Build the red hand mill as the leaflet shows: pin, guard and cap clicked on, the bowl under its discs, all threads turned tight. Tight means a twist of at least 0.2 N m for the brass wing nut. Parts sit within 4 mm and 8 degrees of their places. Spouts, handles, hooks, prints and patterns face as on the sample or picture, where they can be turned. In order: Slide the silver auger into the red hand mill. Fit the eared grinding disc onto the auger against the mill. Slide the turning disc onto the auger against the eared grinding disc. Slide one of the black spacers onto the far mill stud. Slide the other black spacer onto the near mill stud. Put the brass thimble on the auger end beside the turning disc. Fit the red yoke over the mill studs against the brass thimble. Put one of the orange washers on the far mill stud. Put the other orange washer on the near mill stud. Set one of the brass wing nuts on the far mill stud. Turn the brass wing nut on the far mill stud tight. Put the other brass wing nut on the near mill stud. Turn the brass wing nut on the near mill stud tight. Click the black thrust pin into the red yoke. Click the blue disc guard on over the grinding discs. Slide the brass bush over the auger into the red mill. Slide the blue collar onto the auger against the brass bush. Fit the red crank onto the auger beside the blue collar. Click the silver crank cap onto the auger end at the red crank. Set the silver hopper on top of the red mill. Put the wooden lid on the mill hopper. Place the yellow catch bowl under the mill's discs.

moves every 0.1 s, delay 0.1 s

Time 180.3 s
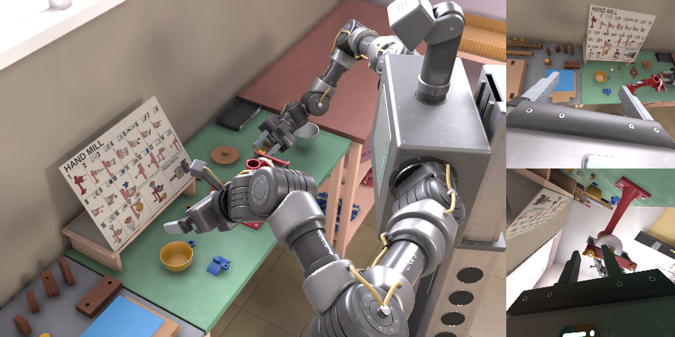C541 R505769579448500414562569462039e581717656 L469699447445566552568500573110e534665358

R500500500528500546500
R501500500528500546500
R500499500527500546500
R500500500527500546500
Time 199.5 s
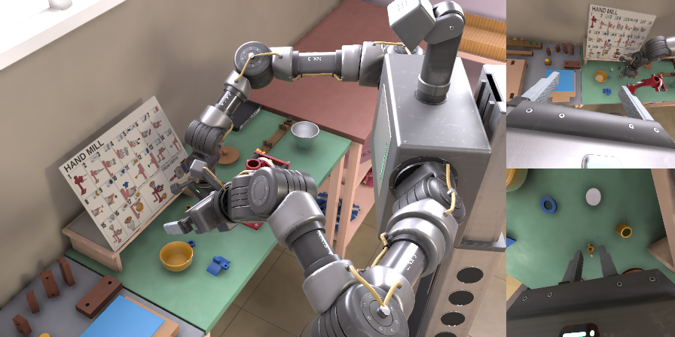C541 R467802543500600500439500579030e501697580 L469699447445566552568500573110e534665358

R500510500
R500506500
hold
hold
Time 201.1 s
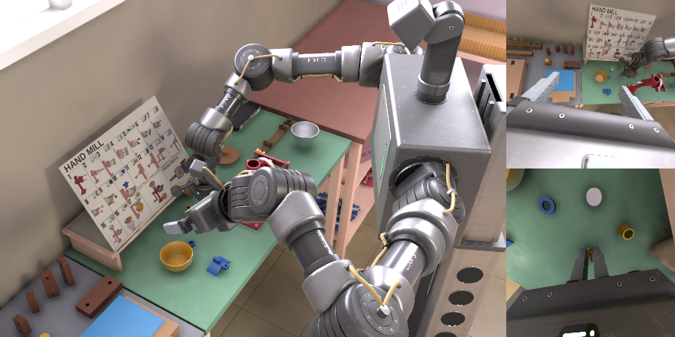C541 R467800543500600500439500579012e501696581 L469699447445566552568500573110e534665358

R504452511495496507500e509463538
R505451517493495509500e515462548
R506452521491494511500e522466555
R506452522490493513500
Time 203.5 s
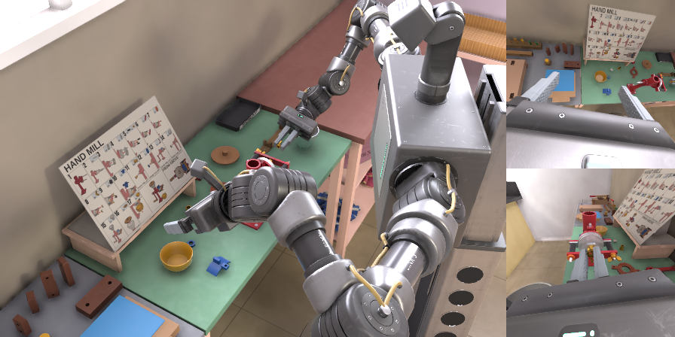C541 R521762576444517419418477552012e590700660 L469699447445566552568500573110e534665358

R518514495493497507500
R508509488495498505500
R499505485497499502500
R495502486
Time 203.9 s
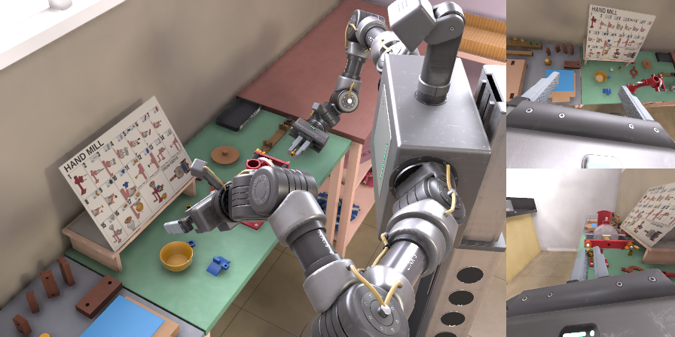C541 R529769574447501415418474551012e586711658 L469699447445566552568500573110e534665358

R496500491
hold
hold
hold
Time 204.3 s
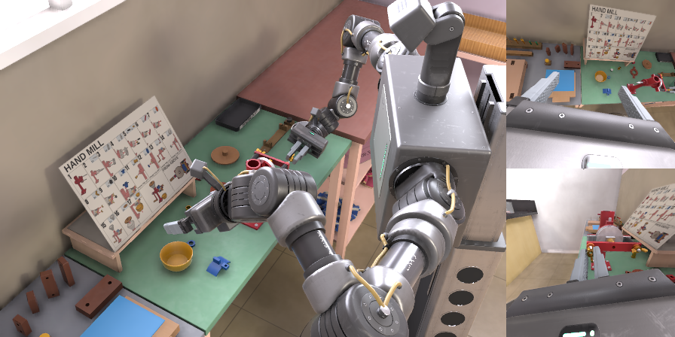C541 R528769570448500415418474551012e585713657 L469699447445566552568500573110e534665358

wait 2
R498500498500499500500
R497501497499499501500
R497501496
R498500496500500500500
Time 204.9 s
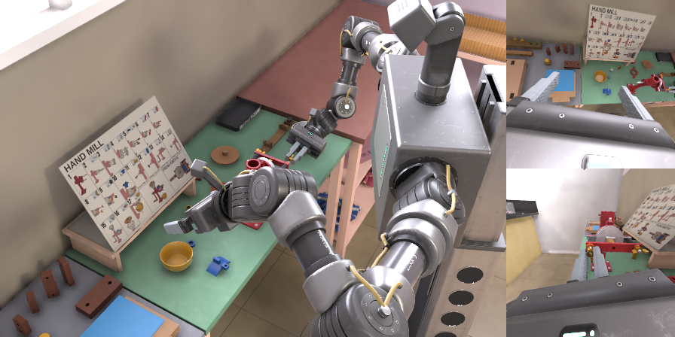C541 R527769570448499414417474550012e584713657 L469699447445566552568500573110e534665358

R498499495
R498500496
R498500496
R497500496
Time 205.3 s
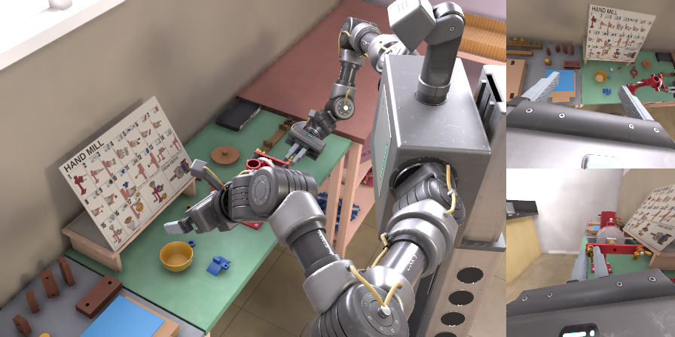C541 R526769568448500414417474550012e583714657 L469699447445566552568500573110e534665358

R497500496
R498500497
R498500498
hold
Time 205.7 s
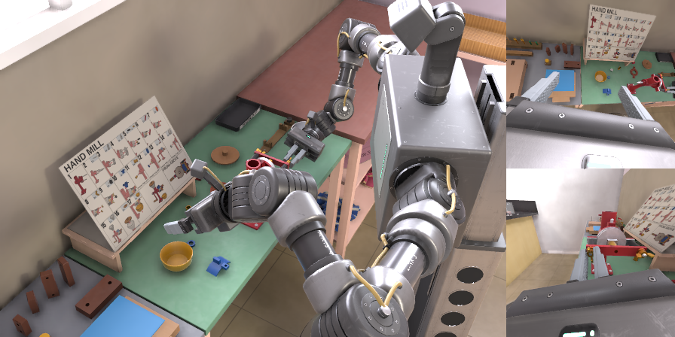C541 R525769566448500414417474550012e582715656 L469699447445566552568500573110e534665358

hold
hold
R499500499489500481500
R499500499477500462500
R498500499473500455500
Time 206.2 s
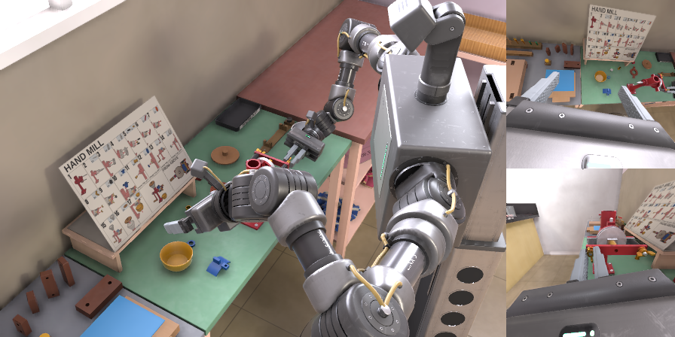C541 R525769566448499414414495552012e582715656 L469699447445566552568500573110e534665358

R498500499473500454500e498499500
R498500499473500454500
R498500499472500453500
R498500499472500453500
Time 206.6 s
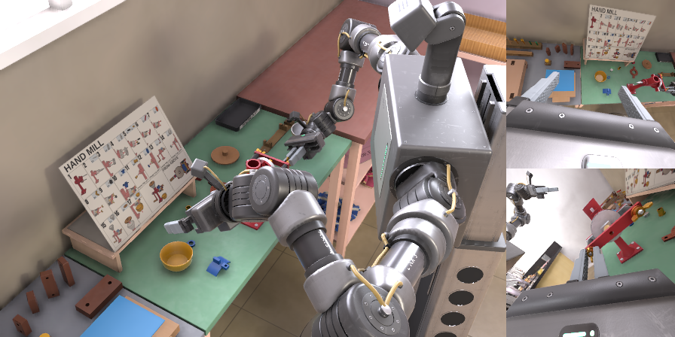C541 R525769566448499414431559542012e582715656 L469698447445565552568500573110e534665358

R498500500472500453500
R498501500472500454500
R498501500472500454500e498500500
R498501500472500453500
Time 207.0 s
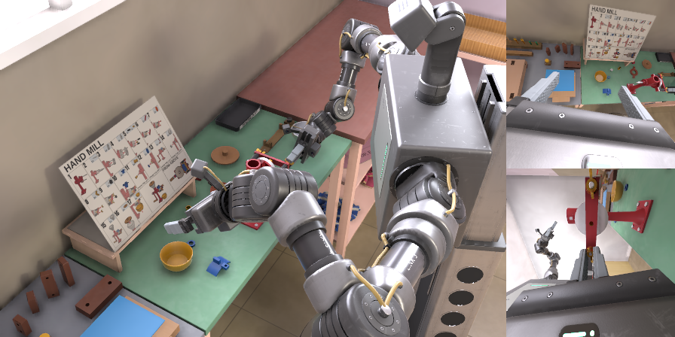C541 R526769566448499415487599507012e584716656 L469699447445565552568500573110e534665358

R498501500472500453500
R498501500472500453500
R498501500473500454500
R498502500472500454500
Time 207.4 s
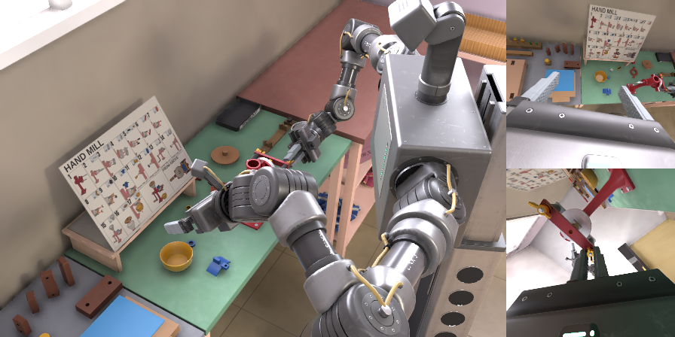C541 R525769566448500415551580468012e584716657 L470699447445565552568500573110e534665358

R498502500472500453500e498500500
R498502500472499453500
R498502500473499454500
R498502500473500453500
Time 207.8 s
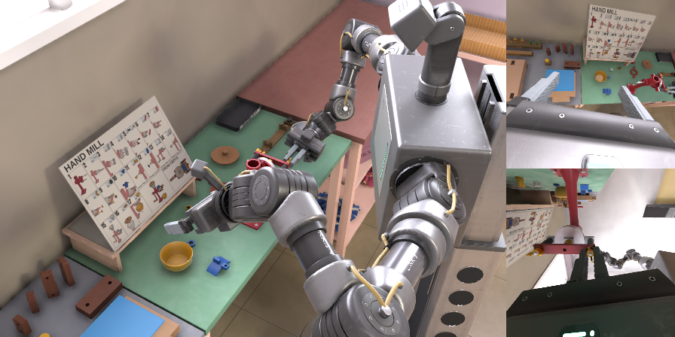C541 R525768566448499415584514448012e584716657 L469699447445565552568500573110e534665358

R499502499473500453500
R499502499472499452500
R499502499473499453500e497499500
R499502499473499453500
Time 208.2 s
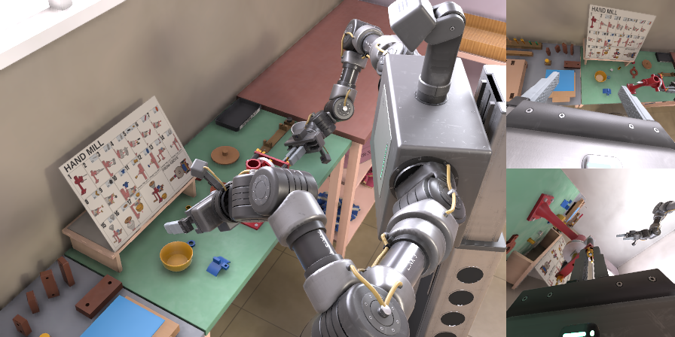C541 R525769566448499415568439459012e585716657 L469699447445566552568500573110e534665358

R499502499473499453500
R499502499473500453500
R499501499472500453500
R499501499472500453500
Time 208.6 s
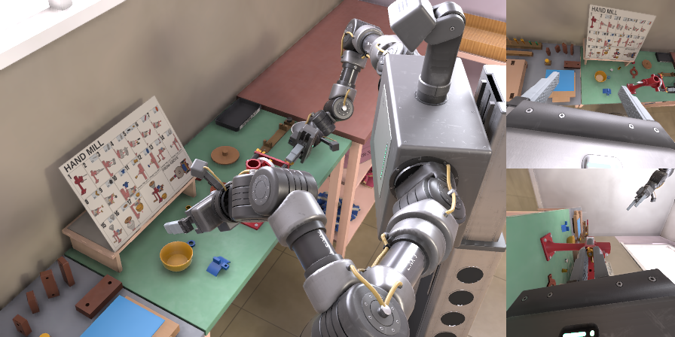C541 R525769566448500414511401494012e585716657 L469699447445566552568500573110e534665358

R499501499474500456500
R499501499484500473500
R499501499494500489500
hold
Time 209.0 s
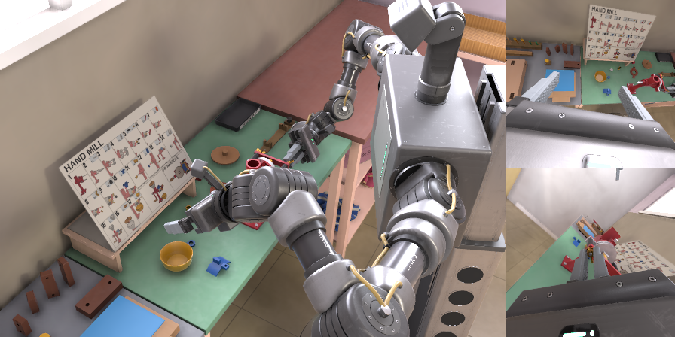C541 R525769566448500415457414527012e586717657 L469699447445566552568500573110e534665358

hold
R500500500500500500500
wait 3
R500500500500500500527
hold
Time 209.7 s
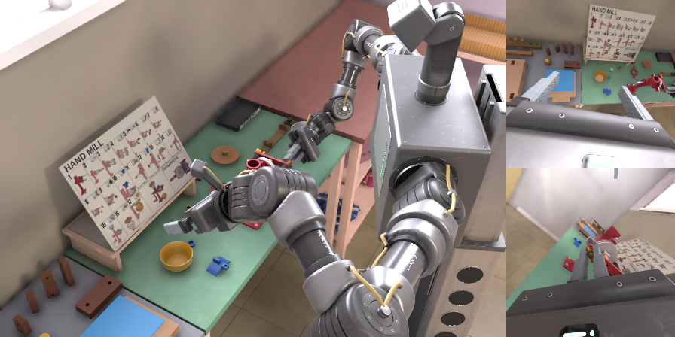C541 R525769566448500415455415528012e586717657 L469699447445566552568500573110e534665358

hold
hold
hold
hold
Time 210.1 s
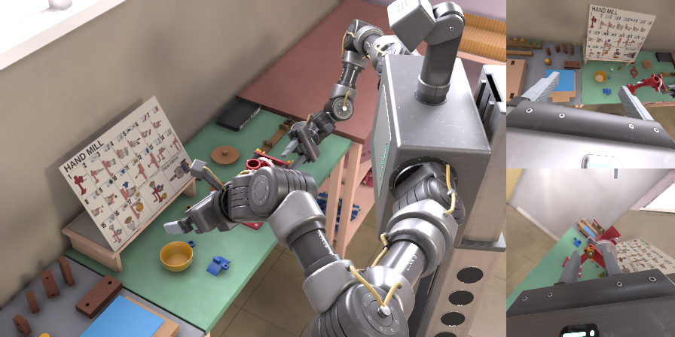C541 R525769566448500415455415528039e586717657 L469699447445566552568500573110e534665358

R500500499511500518500
R499501499522500537500
R499501500527500544500
R500500500528500545500
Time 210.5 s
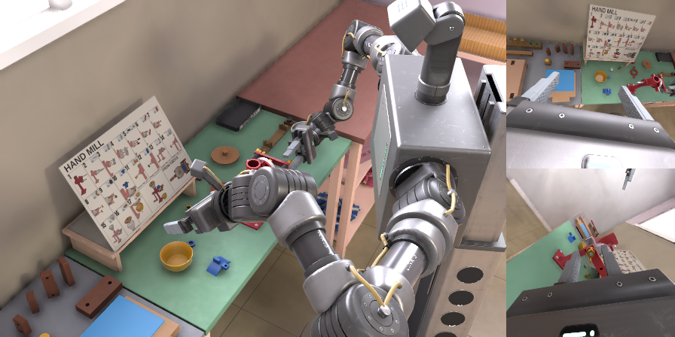C541 R525769566448500414487401508039e586717656 L469699447445566552568500573110e534665358

R500499500527500545500
R500500500527500545500e496497501
R500500500527500545500
R500500500527500545500
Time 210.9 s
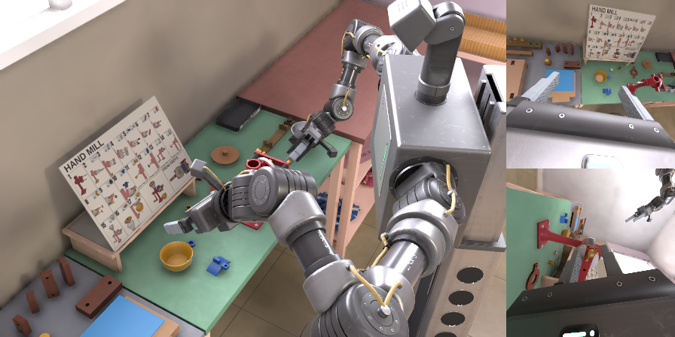C541 R525769566448500414550419469039e586716657 L469699447445566552568500573110e534665358

R500500500527500544500
R500500500527500544500
R500500500527500545500
R500500500527500546500
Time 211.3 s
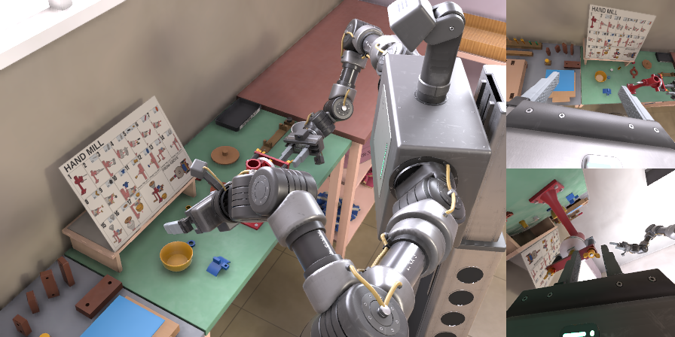C541 R525769566448500414584483449039e586716657 L469699447445566552568500573110e534665358

R500500500527500545500e496499500
R500500500527500544500
R500499500527500545500
R501500500527500546500
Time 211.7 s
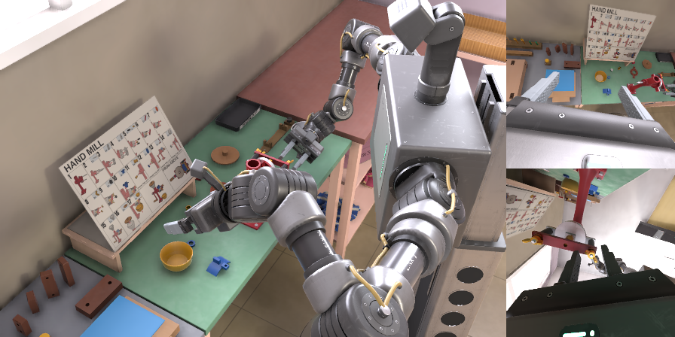C541 R525769566448500415570557458039e585716657 L469699447445566552568500573110e534665358

R500500500527500546500
R500500500527501545500
R500500500527501545500e496499500
R500500500527500544500
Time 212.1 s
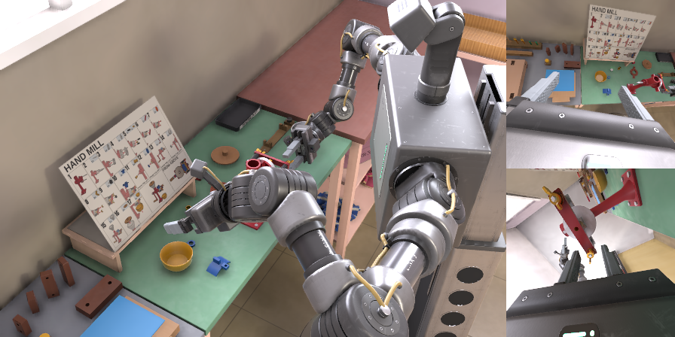C541 R525769566448500415507600495039e584716656 L469699447445566552568500573110e534665358

R500500500527500545500
R500500500526500545500
R500500500527500545500
R500500500527500545500
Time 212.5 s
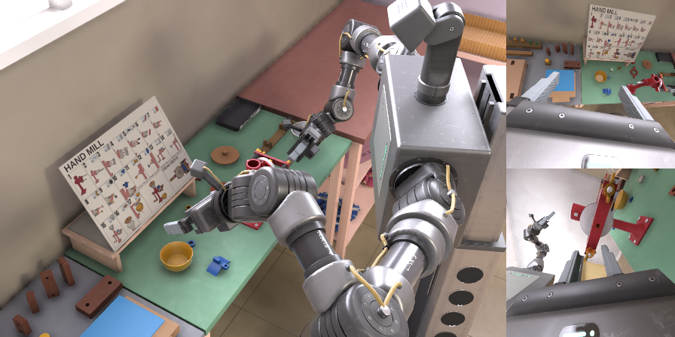C541 R525769566448499415452583529039e584716656 L469699447445566552568500573110e534665358

R500500500527500545500e496498500
R500500500527500545500
R500500500527500545500
R500500500527500545500
